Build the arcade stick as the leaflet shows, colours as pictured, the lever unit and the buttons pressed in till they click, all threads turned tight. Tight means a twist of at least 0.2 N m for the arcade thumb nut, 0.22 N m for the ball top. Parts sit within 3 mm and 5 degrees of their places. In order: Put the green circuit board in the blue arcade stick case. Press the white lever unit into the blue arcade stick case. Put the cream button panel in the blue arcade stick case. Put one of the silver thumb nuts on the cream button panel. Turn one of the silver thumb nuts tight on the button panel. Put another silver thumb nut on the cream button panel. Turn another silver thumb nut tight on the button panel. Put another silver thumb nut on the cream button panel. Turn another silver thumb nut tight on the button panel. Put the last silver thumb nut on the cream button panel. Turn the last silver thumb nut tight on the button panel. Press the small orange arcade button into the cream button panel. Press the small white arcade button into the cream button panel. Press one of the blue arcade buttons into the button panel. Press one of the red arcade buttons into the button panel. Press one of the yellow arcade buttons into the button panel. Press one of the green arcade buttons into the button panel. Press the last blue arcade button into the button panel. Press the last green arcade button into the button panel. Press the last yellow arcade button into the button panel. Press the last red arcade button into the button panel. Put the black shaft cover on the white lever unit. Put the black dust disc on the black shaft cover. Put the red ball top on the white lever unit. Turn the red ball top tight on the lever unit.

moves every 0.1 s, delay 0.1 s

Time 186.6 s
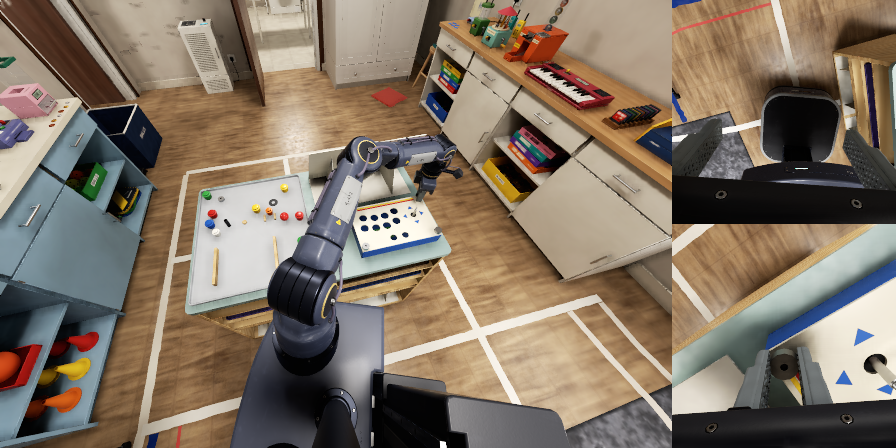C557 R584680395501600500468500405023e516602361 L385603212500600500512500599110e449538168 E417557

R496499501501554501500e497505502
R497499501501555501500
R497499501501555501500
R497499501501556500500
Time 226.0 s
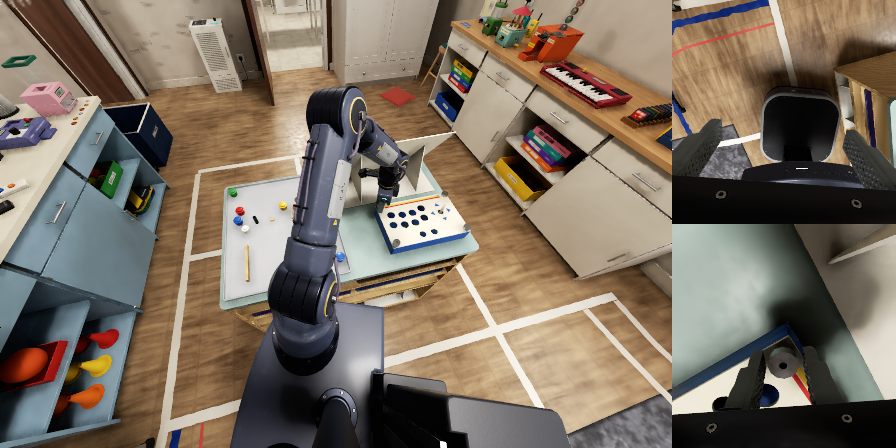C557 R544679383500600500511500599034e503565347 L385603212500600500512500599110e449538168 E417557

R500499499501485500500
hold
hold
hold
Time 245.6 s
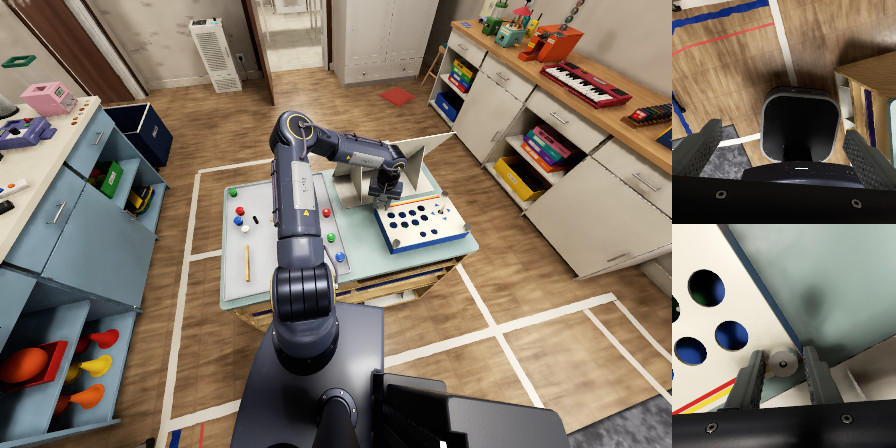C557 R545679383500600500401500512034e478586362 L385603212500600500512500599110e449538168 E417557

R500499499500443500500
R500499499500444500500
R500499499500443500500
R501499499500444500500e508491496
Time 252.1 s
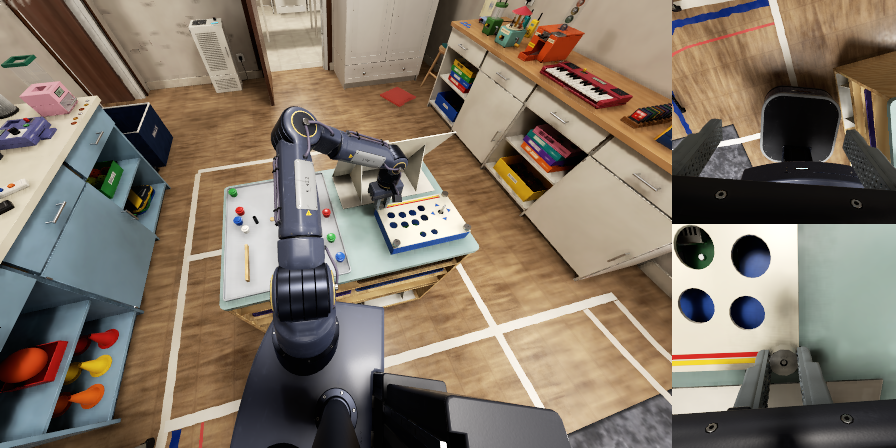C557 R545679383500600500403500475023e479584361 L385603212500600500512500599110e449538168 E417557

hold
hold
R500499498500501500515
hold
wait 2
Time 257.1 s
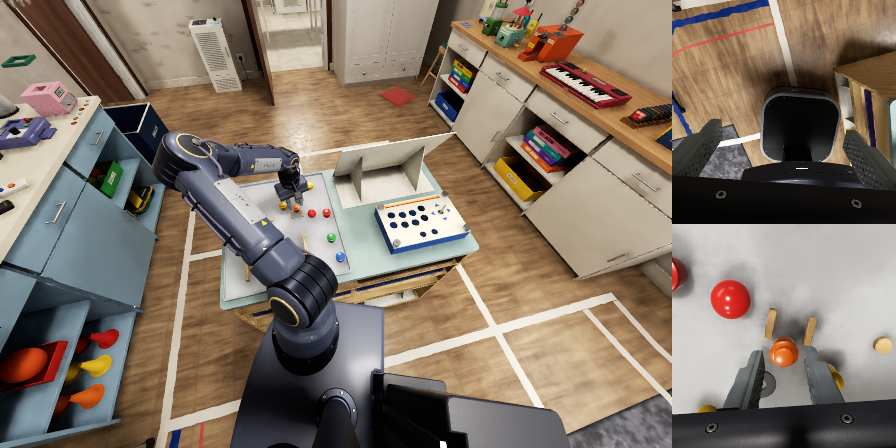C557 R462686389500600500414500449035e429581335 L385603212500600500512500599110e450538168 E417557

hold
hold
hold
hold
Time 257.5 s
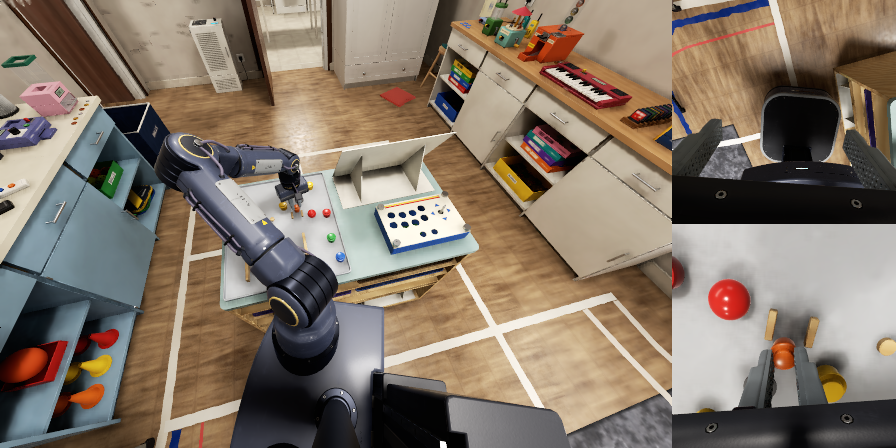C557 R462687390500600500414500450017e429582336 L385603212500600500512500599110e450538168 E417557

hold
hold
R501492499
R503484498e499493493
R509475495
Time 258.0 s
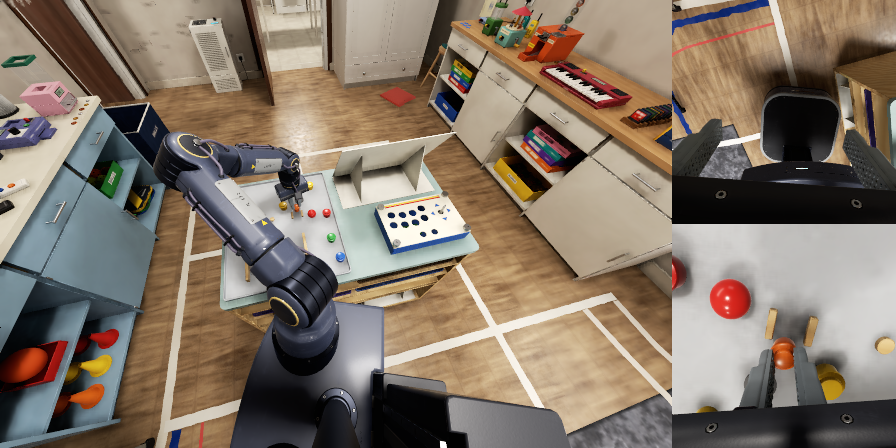C557 R462685389500600500414500449017e429581335 L385603212500600500512500599110e450538168 E417557

R518470490
R531474484
R542484478
R549491475
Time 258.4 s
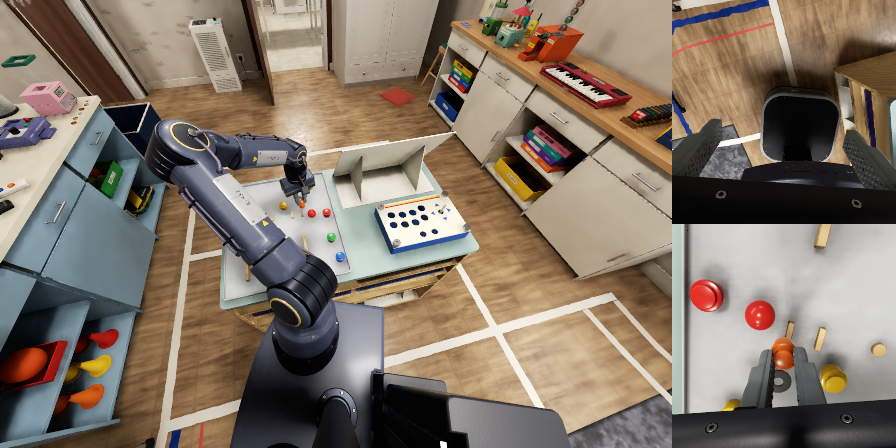C557 R471674385499600500414500449017e432573332 L385603212500600500512500599110e450538168 E417557

R551493474e521486508
R553493474
R553493474500500499500
R554494475
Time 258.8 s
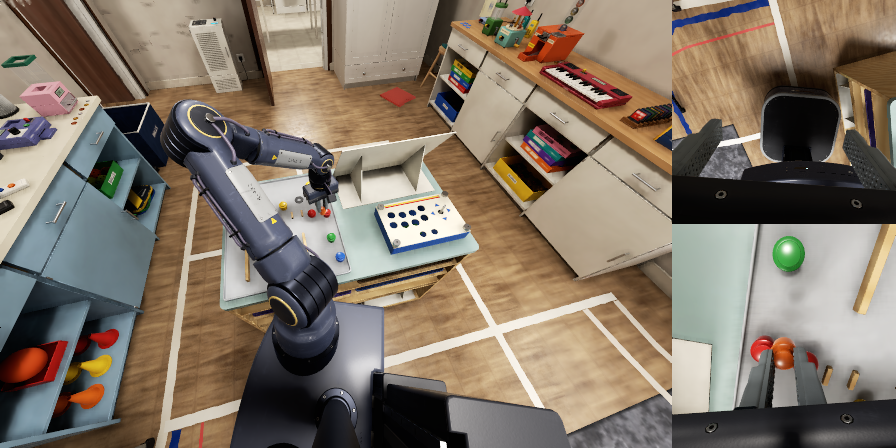C557 R492672374499600500414500449017e442567335 L385603212500600500512500599110e449538168 E417557

R554495477
R554495480
R555496481e533502519
R556496483e534506520
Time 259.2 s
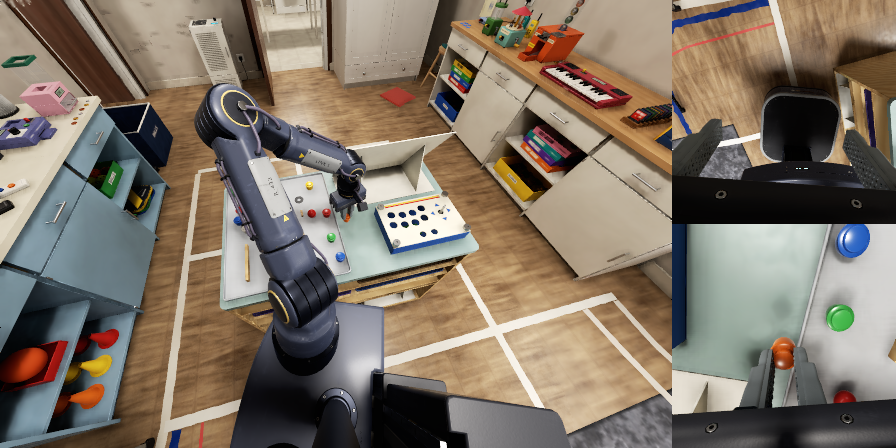C557 R514670365500600500414500449017e455563341 L385603212500600500512500599110e449538168 E417557

R556497485e536509521
R557497486e539512521
R557498488e539515520
R557498490e541518518
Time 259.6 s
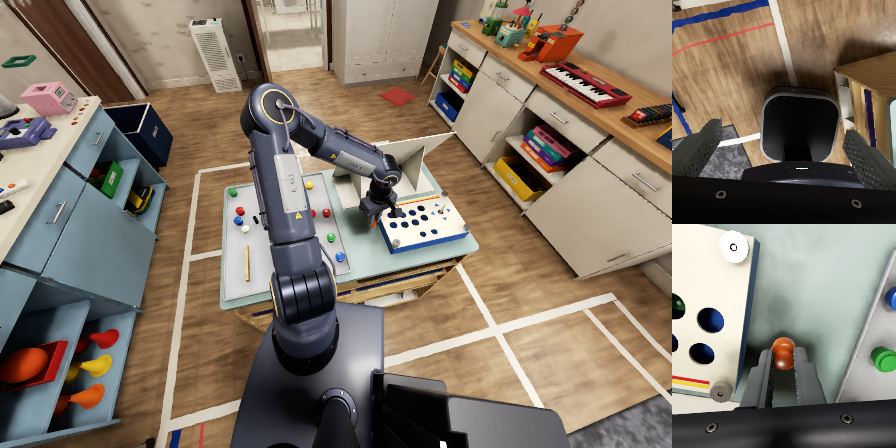C557 R537669359500600500414500449017e471567350 L385603212500600500512500599110e449538168 E417557

R557499492e542520517
R558499493e544522514
R556499493e543523511
R555499493
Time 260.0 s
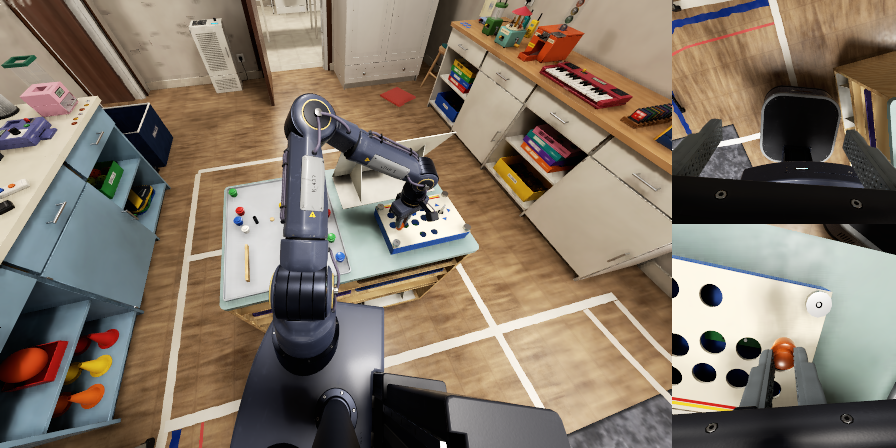C557 R561669356500600499414500449017e488575357 L385603212500600500512500599110e449538168 E417557

R549499494
R538499495
R523499496
R510499498
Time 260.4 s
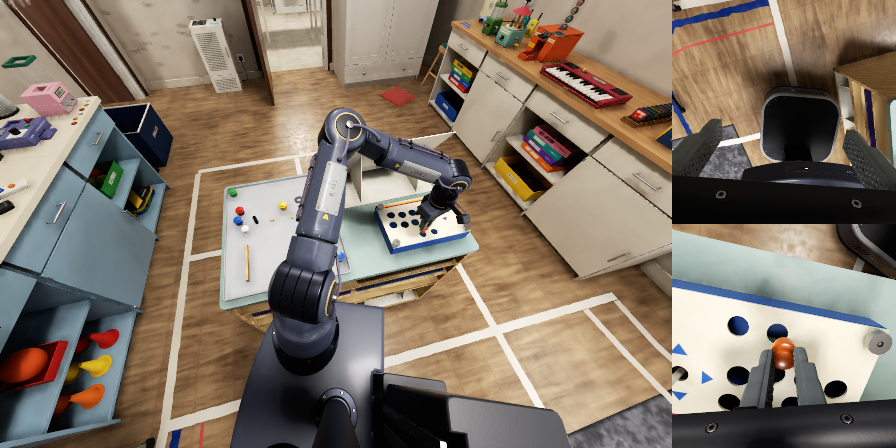C557 R579669354500600500414500449017e504583359 L385603212500600500512500599110e449538168 E417557

R503499499
hold
hold
R499505499
R499511499
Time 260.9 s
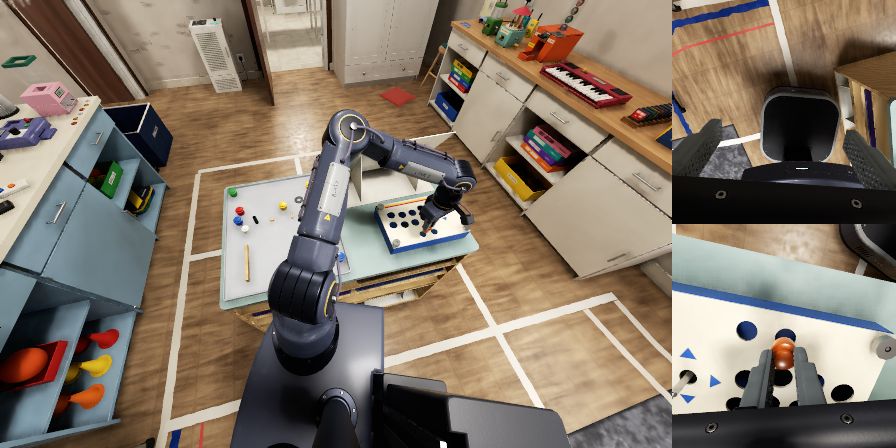C557 R580669354500600500414500449017e507584358 L385603212500600500512500599110e449538168 E417557

R499515499
R500516498
R500516499
R500516499
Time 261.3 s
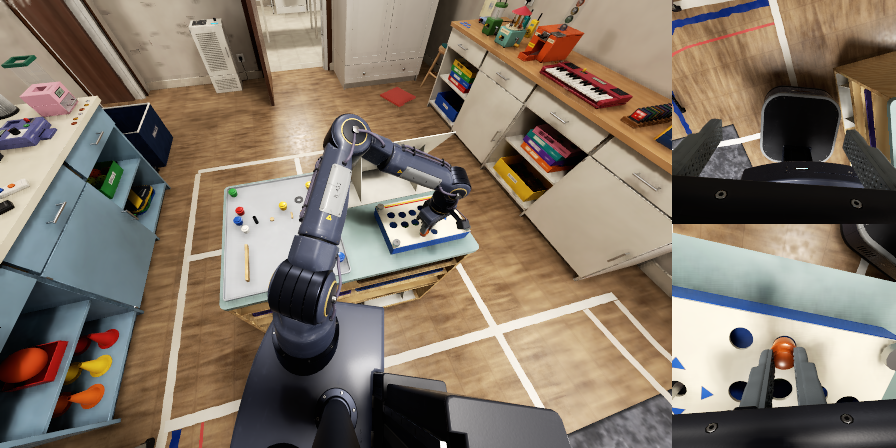C557 R580675354500600500414500449017e508587359 L385603212500600500512500599110e449538168 E417557

R500514499
R501511499
R500508499
R500508499500500500500
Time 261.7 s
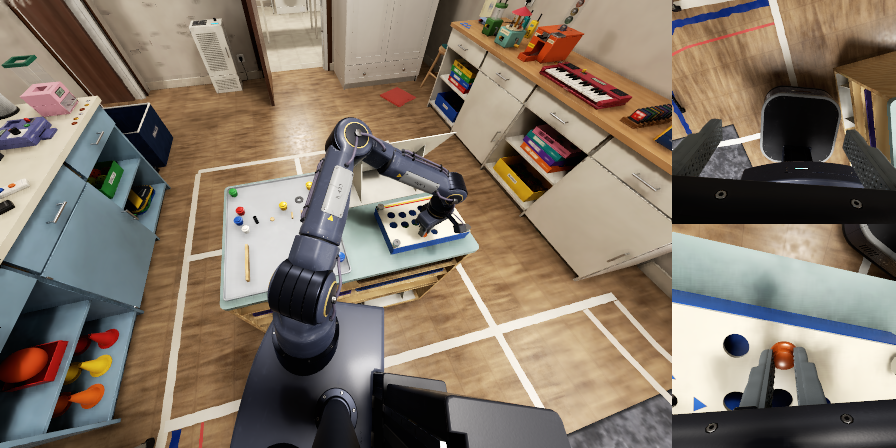C557 R580679354500600500414500450017e509589360 L385603212500600500512500599110e449538168 E417557

R500506500
R500503500
R500500499
R500497499
hold
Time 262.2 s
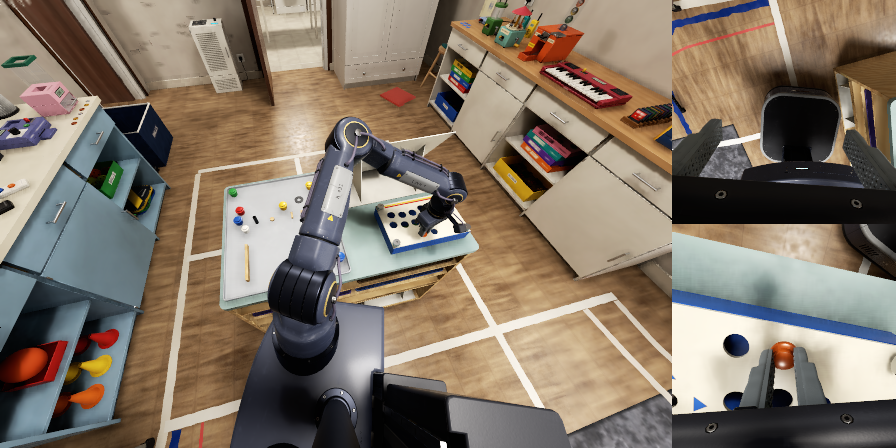C557 R580679354500600500414500450017e509589360 L385603212500600500512500599110e449538168 E417557

hold
R501496499
hold
R501497499500500500510
R501498499500500500509
R501499499
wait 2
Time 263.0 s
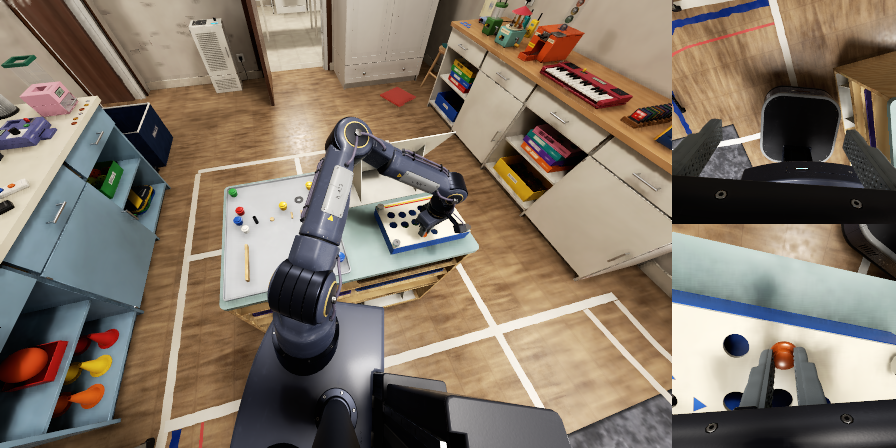C557 R580679354500600500414500450017e509589360 L385603212500600500512500599110e449538168 E417557

R499500500
hold
hold
hold
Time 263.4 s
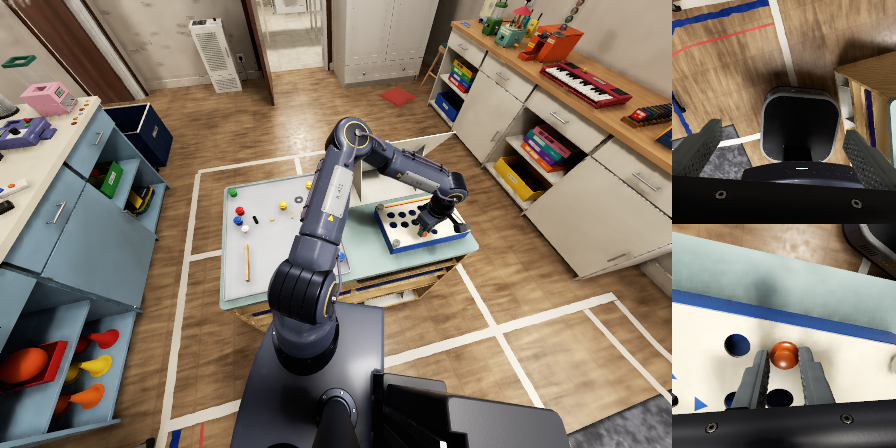C557 R580679354500600500414500450026e509589360 L385603212500600500512500599110e449538168 E417557

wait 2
R500492499
R498485499500500500510e495494499
R491480500e487488499
R481481500500498500500e480483498
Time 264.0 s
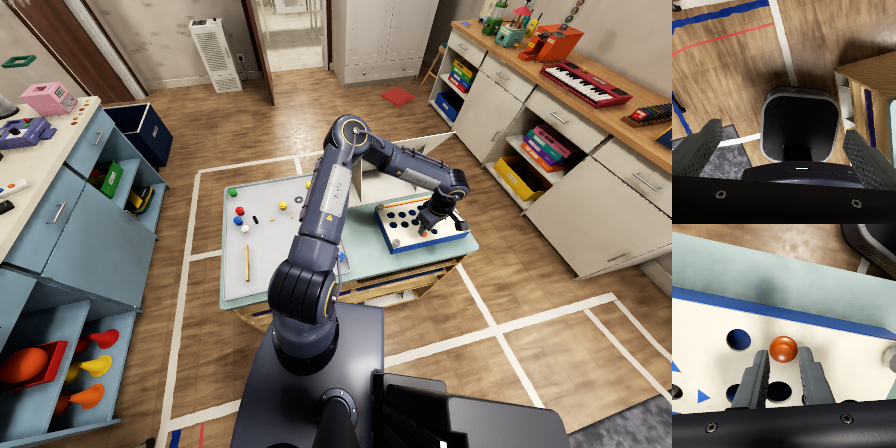C557 R579675354500600500414500450026e508587360 L385603212500600500512500599110e449538168 E417557

R465487501500497500500e469478497
R452496502500496500500e461478496
R445500503500496500500e457477494
R443501503500495500500e457476490
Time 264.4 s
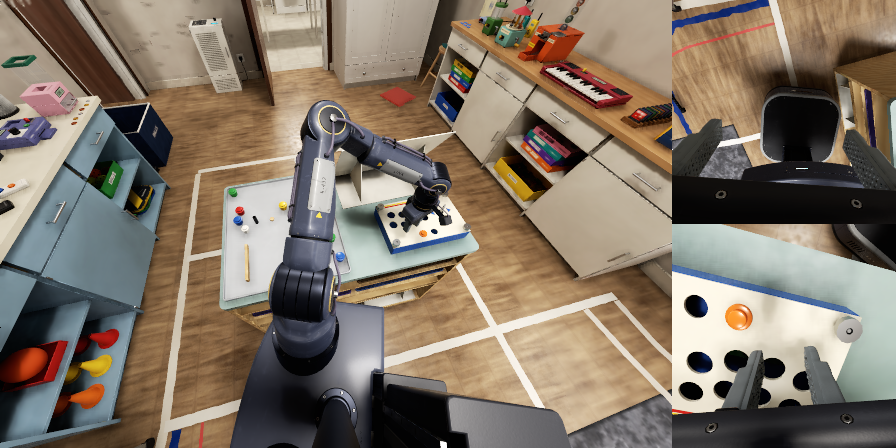C557 R563671355500600500416500446036e496579358 L385602212500600500512500599110e449538168 E417557

R442501503500495500500e459476485
R441501503500495501500e458477482
R442500502500495501500
R441501503500495500500
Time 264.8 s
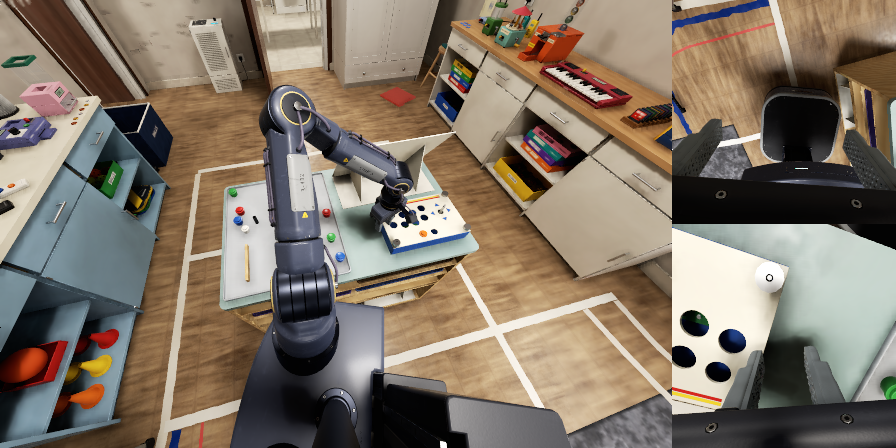C557 R540672357500600500420500440036e478569353 L385603212500600500512500599110e449538168 E417557

R441501503500495500500
R441501503499495501500
R442500503500496501500
R442501503500495500500e465490473
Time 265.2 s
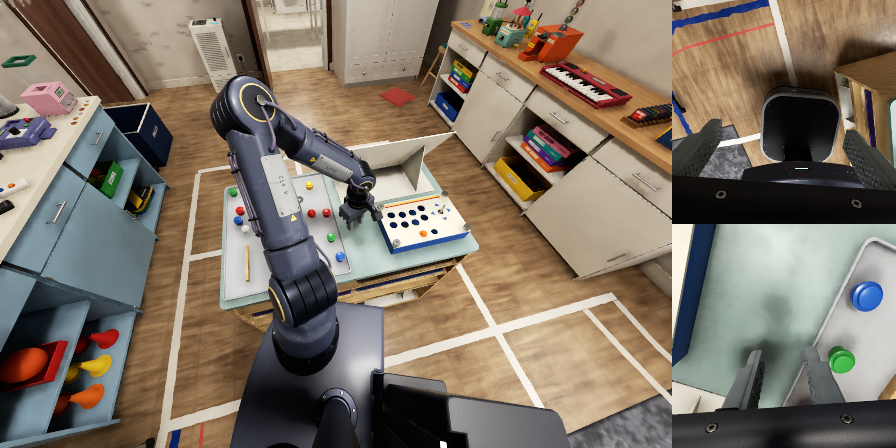C557 R515672358500600500425500434036e463560342 L385603212500600500512500599110e449538168 E417557

R441501503500495500500e464494473
R440501503500495500500e464497471
R442500503500495501500e467499471
R443501503500495501500
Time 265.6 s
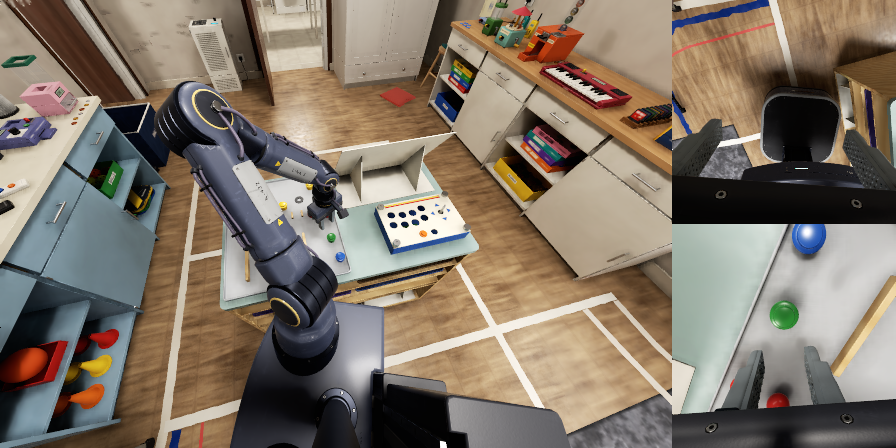C557 R490673360501600500429501429036e449557330 L385603212500600500512500599110e449538168 E417557

R443501503500495501500
R441501503500495501500
R441500504500495500500
R443500503500495500500
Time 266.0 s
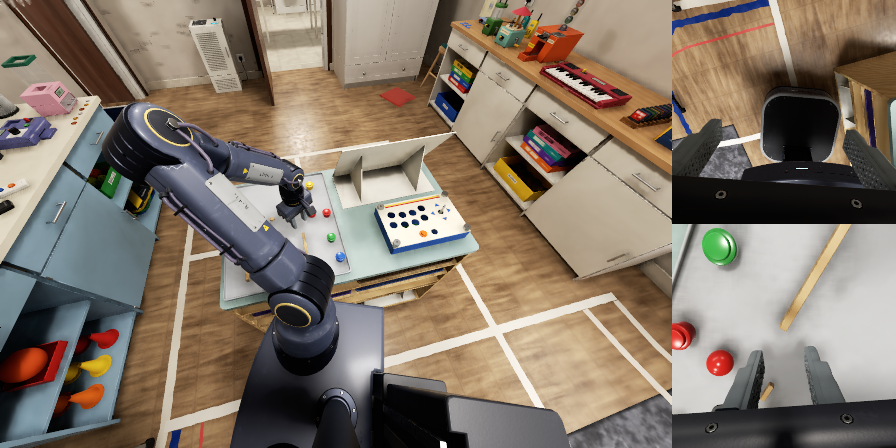C557 R466673361500600500434500425036e436559318 L385603212500600500512500599110e449538168 E417557

R441501503500495501500
R442501503500495501500
R442501503500495501500e478516478
R442500503500495501500
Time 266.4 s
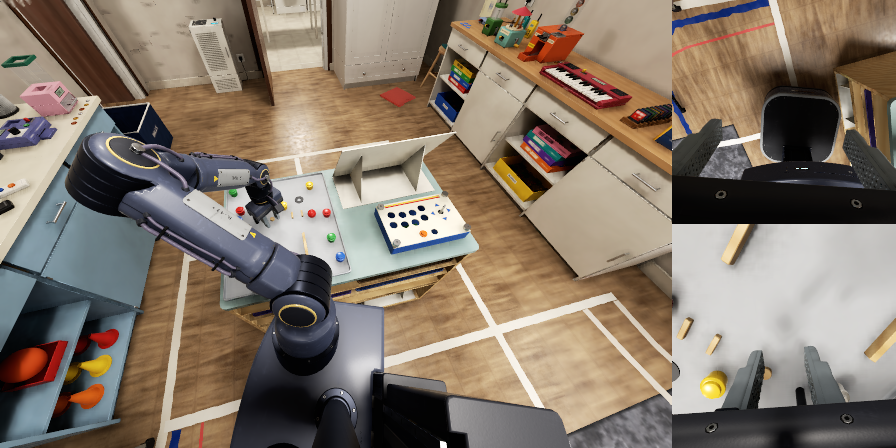C557 R442674363501600500440500420036e426563308 L385603212500600500512500599110e450538168 E417557

R444500503500496500500
R451500503500496500500
R464500502500497501500
R477500501500498501500
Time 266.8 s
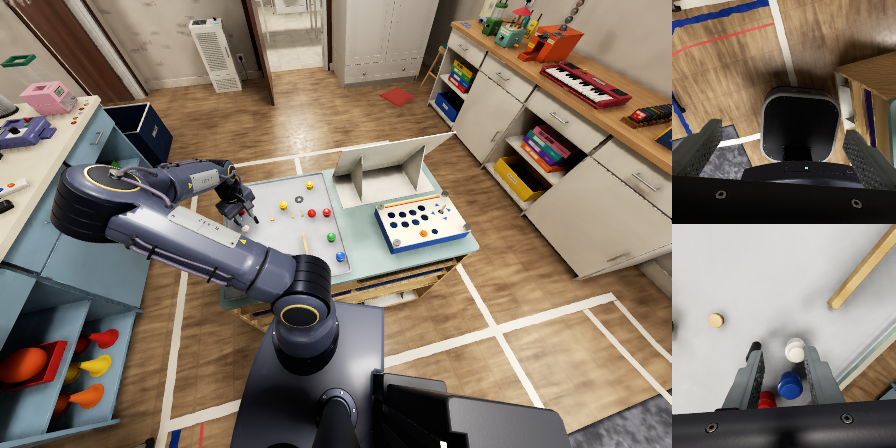C557 R420674364501600500445500416036e418570301 L385603212500600500512500599110e450538168 E417557

R490499500
R497499500
hold
hold
hold
